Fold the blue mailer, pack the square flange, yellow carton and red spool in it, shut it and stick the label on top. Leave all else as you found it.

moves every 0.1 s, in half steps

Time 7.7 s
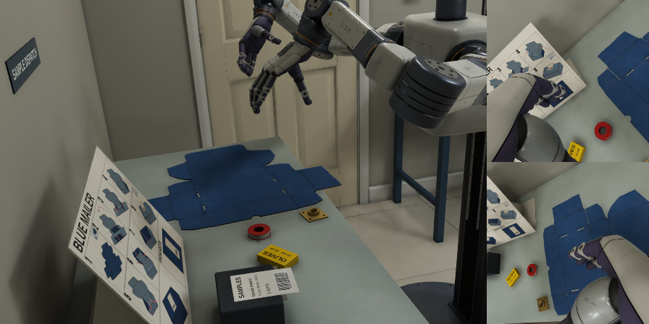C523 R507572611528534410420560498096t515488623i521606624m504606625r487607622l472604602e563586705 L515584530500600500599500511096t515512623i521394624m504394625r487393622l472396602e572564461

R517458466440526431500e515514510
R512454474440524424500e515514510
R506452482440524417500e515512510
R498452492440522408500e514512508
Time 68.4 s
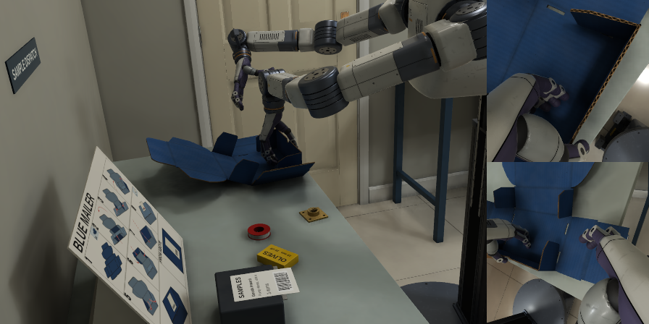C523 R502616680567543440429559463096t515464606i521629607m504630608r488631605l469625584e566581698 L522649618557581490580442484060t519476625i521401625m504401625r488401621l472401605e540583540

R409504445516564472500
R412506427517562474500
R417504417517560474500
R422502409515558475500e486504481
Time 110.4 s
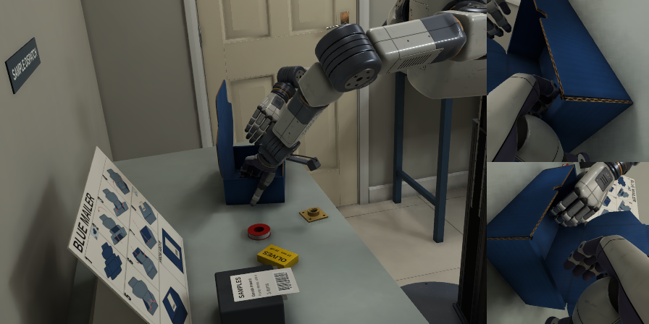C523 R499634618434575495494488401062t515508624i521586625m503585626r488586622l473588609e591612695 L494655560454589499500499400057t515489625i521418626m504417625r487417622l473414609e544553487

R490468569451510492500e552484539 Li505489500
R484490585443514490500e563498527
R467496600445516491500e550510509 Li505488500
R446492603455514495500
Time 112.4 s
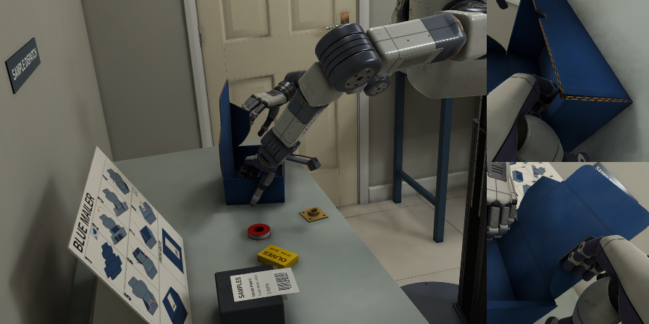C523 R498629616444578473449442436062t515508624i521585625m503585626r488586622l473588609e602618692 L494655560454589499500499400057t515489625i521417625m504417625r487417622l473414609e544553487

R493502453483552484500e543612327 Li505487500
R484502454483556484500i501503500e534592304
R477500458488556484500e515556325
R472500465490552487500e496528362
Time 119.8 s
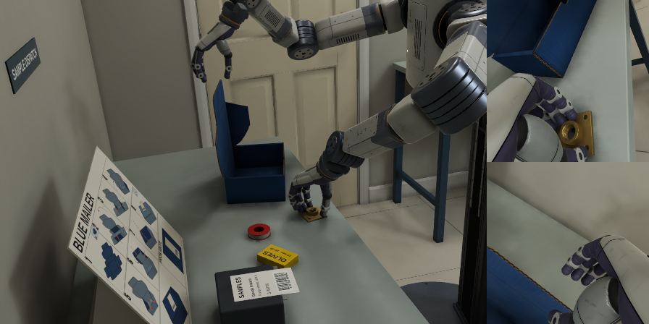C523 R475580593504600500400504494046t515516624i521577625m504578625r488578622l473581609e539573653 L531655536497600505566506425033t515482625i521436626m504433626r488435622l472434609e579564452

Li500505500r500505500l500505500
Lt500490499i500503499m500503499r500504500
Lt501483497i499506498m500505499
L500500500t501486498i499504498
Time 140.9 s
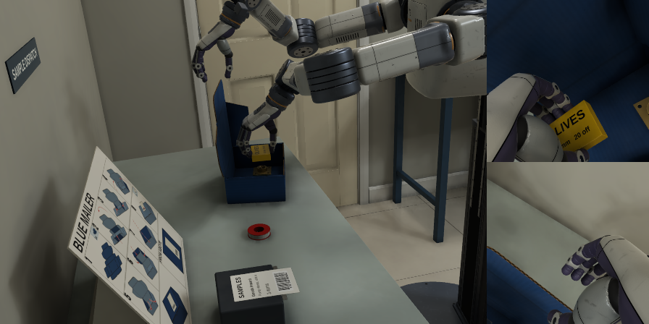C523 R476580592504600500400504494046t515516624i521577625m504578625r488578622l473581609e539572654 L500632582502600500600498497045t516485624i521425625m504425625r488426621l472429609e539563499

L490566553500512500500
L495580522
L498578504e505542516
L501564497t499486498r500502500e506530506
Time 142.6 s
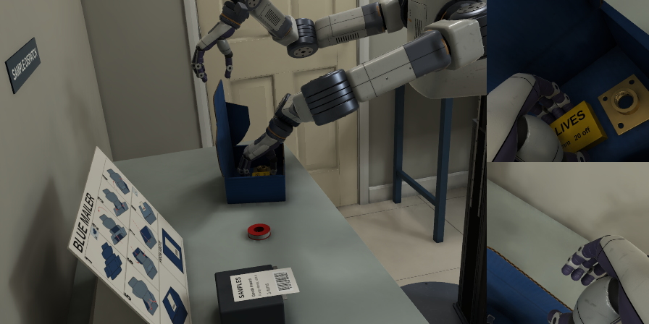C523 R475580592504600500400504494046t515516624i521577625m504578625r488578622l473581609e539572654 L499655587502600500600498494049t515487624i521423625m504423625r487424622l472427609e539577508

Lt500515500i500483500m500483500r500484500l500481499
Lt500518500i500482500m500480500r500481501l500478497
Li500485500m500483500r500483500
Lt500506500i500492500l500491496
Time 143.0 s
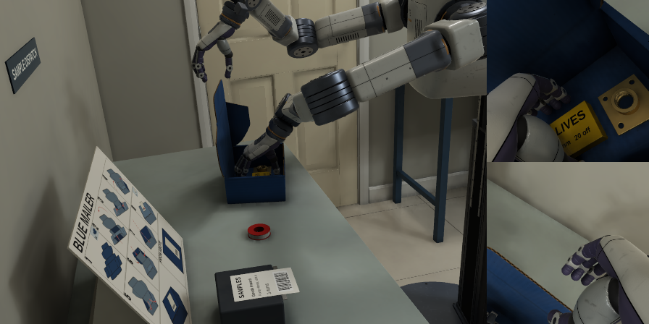C523 R476580592504600500400504494046t515516624i521577625m504578625r488578622l473581609e539572654 L499655587502600500600498494086t515505625i521405626m504403626r487404623l472405607e539577508

Lt500501500l500496498
hold
hold
L500498500
L500484500
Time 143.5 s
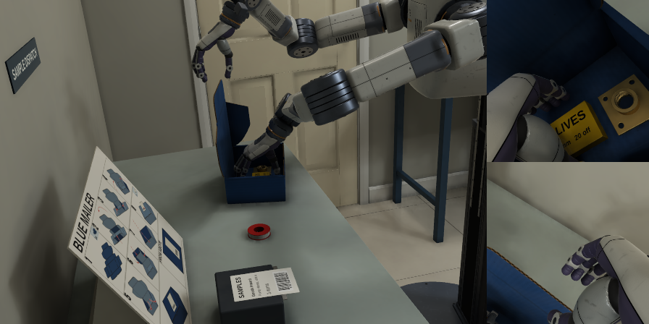C523 R475580592504600500400504494046t515516624i521577625m504578625r488578622l473581609e539572654 L499654587502600500600498494090t515506625i521401626m504401626r487401622l473403606e539577508

L500462500
L500432500e493458488
L502410496e492446484
L509410476e501446462
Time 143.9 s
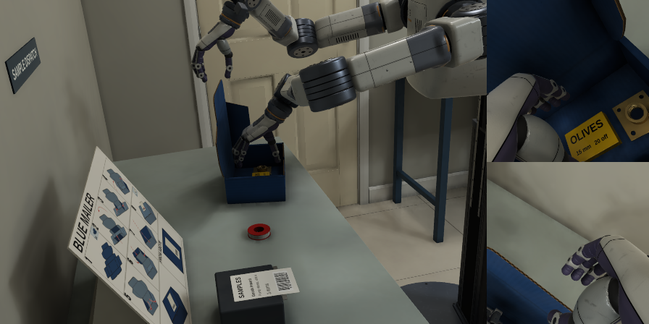C523 R475580592504600499400504494046t515516624i521577625m504578625r488578622l473581609e539572654 L499639586502600500600498494090t515506625i521401626m504401626r487401622l473403606e538569506

L519430446500502500500e513454436
L527458413500504500500e529466410
L533480389499506498500e548476389
L530492376499506498500e564486382
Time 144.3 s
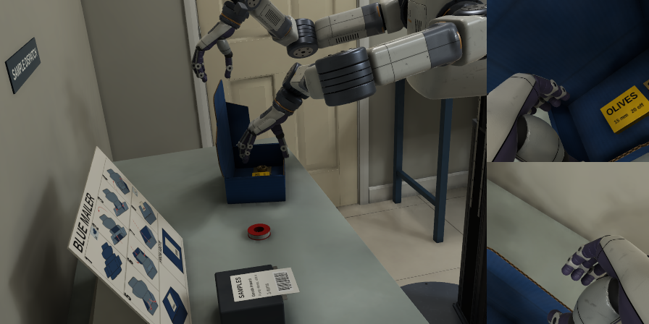C523 R475580592504600499400504494046t515516624i521577625m504578625r488578622l473581609e539572654 L505631567502600500600498491090t515506625i521401626m504401626r487401622l473403606e543562488

L524496373500506500500e577486383
L506502375500506500500e581482397
L487504375499506498500
L470510378501506497500
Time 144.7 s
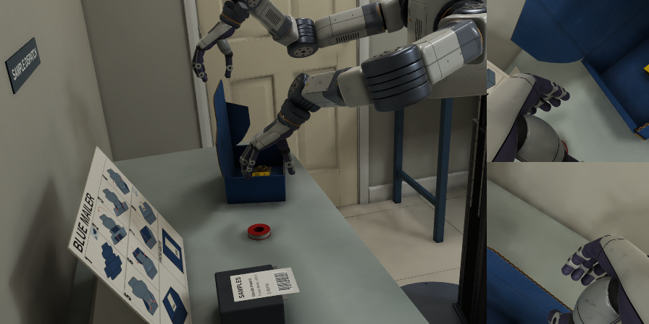C523 R476580592504600499400504494046t515516624i521577625m504578625r488578622l473581609e539572654 L505631540502600500599498486090t515506625i521401626m504401626r487401622l473403606e560559465

L462518383502506499500
L456534393500506500500
L461550412e525502483
L476566449498502501500
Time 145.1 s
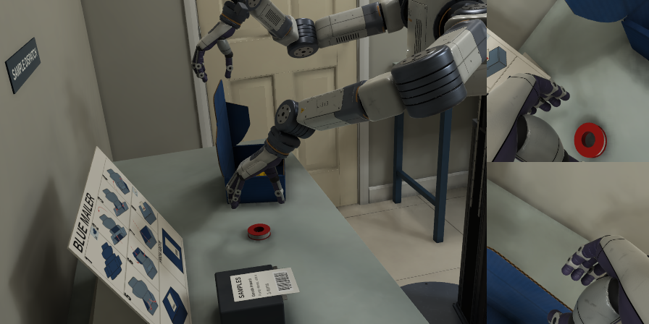C523 R476580592504600500400504494046t515516624i521577625m504578625r488578622l473581609e539572654 L497639518502600500598498483090t515506625i521401626m504401626r487401622l473403606e571559457

L491568485
L500546500
L501516502
hold
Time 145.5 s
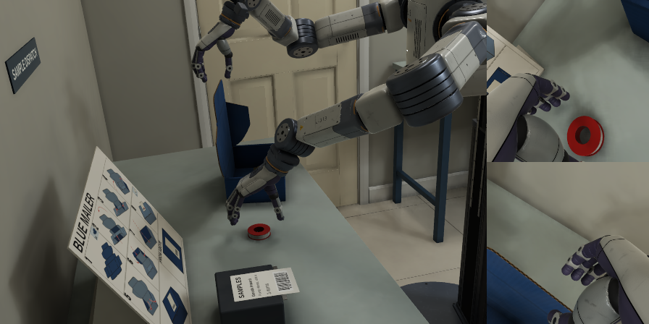C523 R475580592504600500400504494046t515516624i521577625m504578625r488578622l473581609e539572654 L496647518502600500598498482090t515506625i521401626m504401626r487401622l473403606e570563458

hold
hold
L498524501t500496500i500504500m500504500r500504500l500505502
L499544503
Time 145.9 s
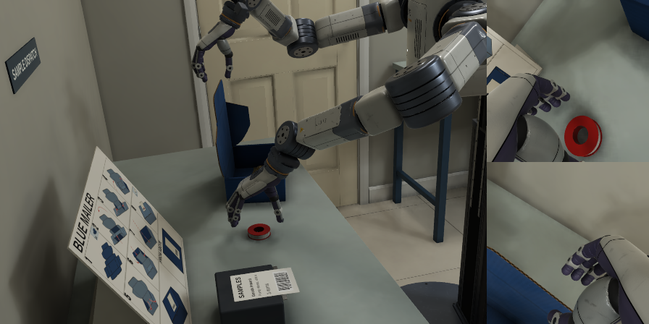C523 R476580592504600500400504494046t515516624i521577625m504578625r488578622l473581609e539572654 L497651518502600500598498482086t515504625i521403626m504403626r487403622l473407608e570563458

L500540500t500496500m500504500r500504500l500505502
L500520500t500497500i500503500m500504500r500504500l499506501
L500512500t500497500i500503500m500504500r500504500l499504500
L500510500t500497500i500503500m500504500r500504500l499502500
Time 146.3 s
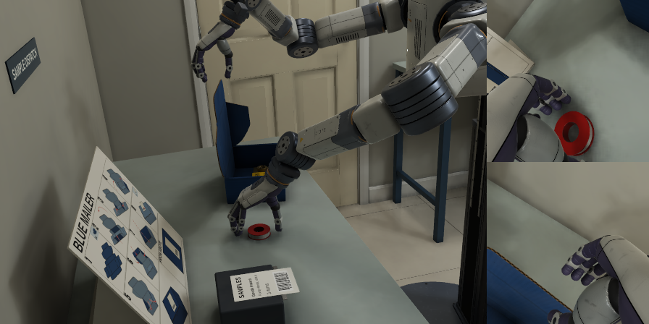C523 R476580592504600500400504494046t515516624i521577625m504578625r488578622l473581609e539572654 L496655518502600500598498482077t515499625i521407626m504408626r487408622l473417611e569567459

L500506500t500497500i500503500m500505500r500504500l499498499
Lt500497500i500503500m500505500r500504500l499497498
Lt500497500i500503500m500505500r500504500l499497498
L500500500t500497500i500503500m500505500r500504500l499492498
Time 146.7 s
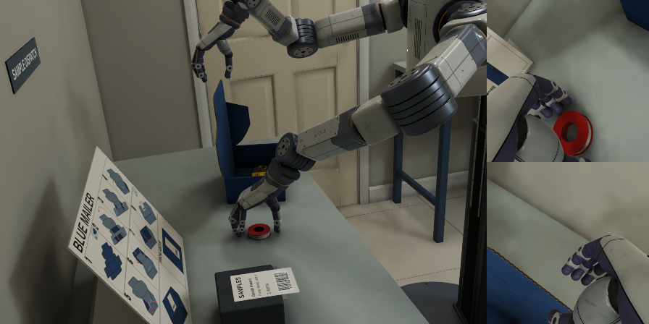C523 R475580592504600500400504494046t515516624i521577625m504578625r488578622l473581609e539572654 L496656518502600500598498482069t515496625i521411626m504414626r488413622l473417611e569567459

Lt500497500i500503500m500505500r500505500
Lt500497500i500503500m500505500r500505500
Lt500497500i500503500m500505500r500505500l500498499
Lt500497500i500503500m500506500r500505500
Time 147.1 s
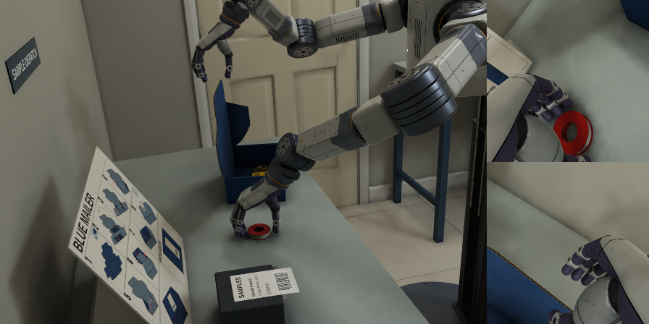C523 R475580592504600500400504494046t515516624i521577625m504578625r488578622l473581609e539572654 L496656518502600499598498482060t515492625i521415626m504420626r488419622l472410609e568567459

Lt500497500i500503500m500506500r500505500
Lt500497500i500503500m500506500r500505500
Lt500497500i500504500m500506500r500505500
Lt500496500i500504500m500503500r500505500
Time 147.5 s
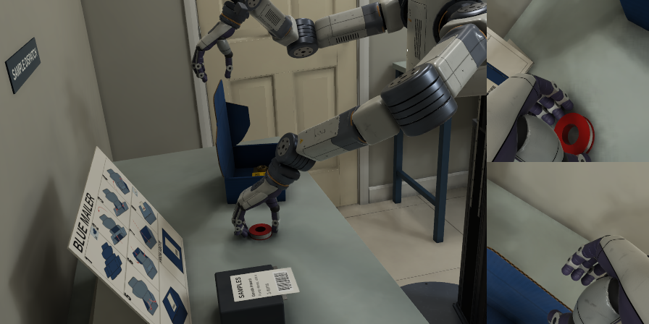C523 R476580592504600500400504494046t515516624i521577625m504578625r488578622l473581609e539572654 L496656518502600499598498482053t515490625i521419626m504426626r488425622l472410609e568567459

L500492500t500501499i500504499m500500499r500506500
L500484500i500505499r500506500
L500470500i500505500r500506500
L500460500i500504500r500506500
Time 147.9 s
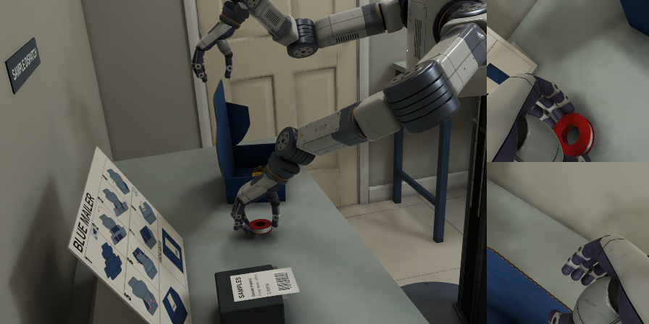C523 R475580592504600500400504494046t515516624i521577625m504578625r488578622l473581609e539572654 L496651518502600499598498482052t515491624i521425625m504425625r488432622l472410609e569566459

L500452500i500504500r500506500e506472491
L500452500i500505500r500506500
L500470500r500506500
L500488500i500501500r500501499
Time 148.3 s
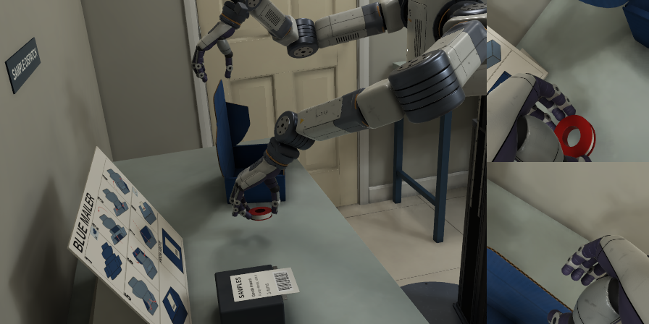C523 R476580592504600499400504494046t515516624i521577625m504578625r488578622l473581609e539572654 L497643518502600499598498482051t516493624i521429625m504425625r487438622l472410609e571561457

Lt500490501i500501500m500501500r500493499l500502501
Lt500484500i500503499m500503500l500503501
Lt500480498i500507498m500504499r500495500
Li499511498m500505499r500500499l501500500
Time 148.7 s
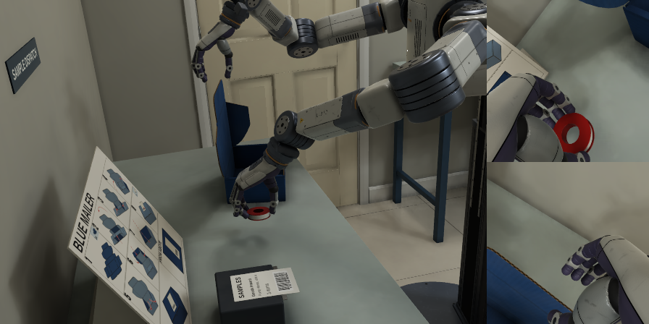C523 R475580592504600500400504494046t515516624i521577625m504578625r488578622l473581609e539572654 L496643518502600499598498482047t515487624i521426625m504425625r487431621l472413610e571561457

Lt501482497i499513497m500507498r500502500l500499500
Lt501483498
Ll500499500
hold
Li500512498r500502500
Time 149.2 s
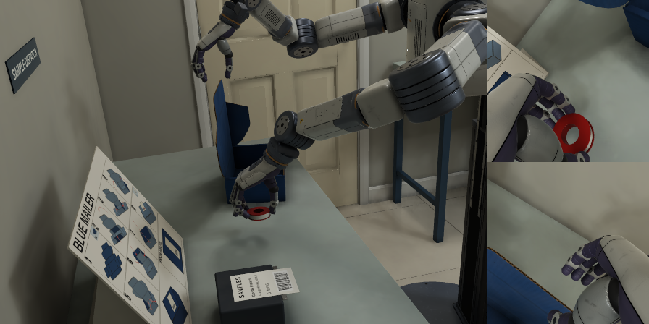C523 R475580592504600500400504494046t515516624i521577625m504578625r488578622l473581609e539572654 L496643518502600499598498482047t515488624i521427625m503426625r487433621l472411609e571561457

hold
hold
L505460511500502500500
L513424529500504500500t502481498r500500499
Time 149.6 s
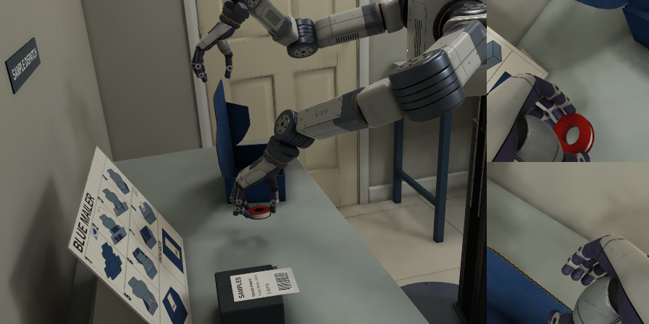C523 R475580592504600500400504494046t515516624i521577625m504578625r488578622l473581609e539572654 L497640519502600500598498482047t515488624i521427625m503426625r487434622l472411609e571560457

L528432562500508500500
L542466592500512500500e470490520
L541488606500516500500e452494536
L535494612502518499500
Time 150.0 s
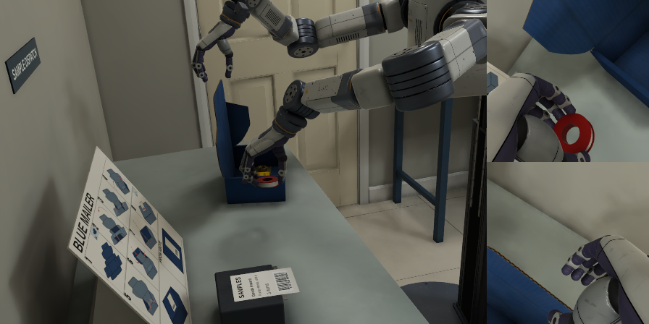C523 R476580592504600500400504494046t515516624i521577625m504578625r488578622l473581609e539572654 L504631536501600499596499474047t516488624i522427625m503426625r487434621l472411609e566557460

L517498613501518497500
L498500613499520498500
L471502611500522500500e430502577
L452508599501522502500e438502579
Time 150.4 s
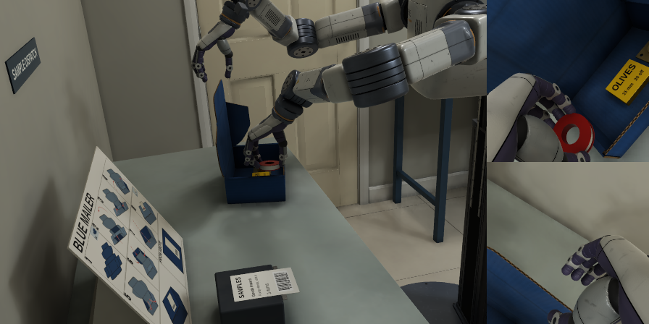C523 R476580592504600500400504494046t515516624i521577625m504578625r488578622l473581609e539572654 L504631560502600499591498460047t516488624i522427625m503426625r487434621l472411609e552558475

L459538567500516500500e457518564
L476572533500508500500e476540542
L490584511503504501500e494550520
L497576499e499548514
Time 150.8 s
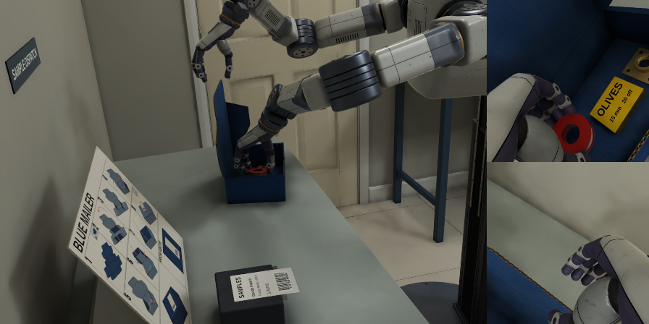C523 R475580592504600500400504494046t515516624i521577625m504578625r488578622l473581609e539572654 L498643570502600499588498452047t516488624i522427625m503426625r487434621l472411609e545565485

L501562497
L502548499
L500530500
L500520500
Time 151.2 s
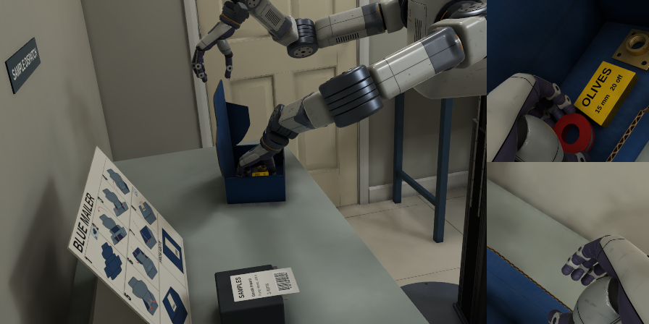C523 R475580592504600500400504494046t515516624i521577625m504578625r488578622l473581609e539572654 L498654570502600500588498452047t516488624i522427625m503426625r487434621l472411609e546572487

hold
hold
hold
L500502500
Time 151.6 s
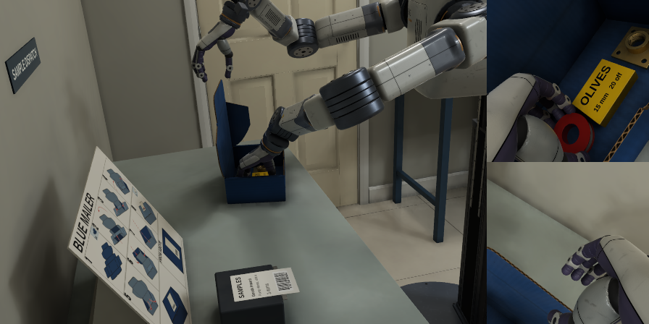C523 R476580592504600500400504494046t515516624i521577625m504578625r488578622l473581609e539572654 L498655570502600500588499452047t516488624i521427625m503426625r487434621l472411609e546572487

R500504500t500505500i500495500m500495500r499495500l499495500 Lt501486498i499509498m501505499
R501518502e503502512 Lt500495500i500503500m500502500
R503534505i500495500r500494500l500495500e506504525 Lt500501500i500499500m500499500r500499500
R502542508t500504500i500495500m500496500r500494500l500494500e508512525 L500502500t500503500i500497500m500497500r500496500l500497499
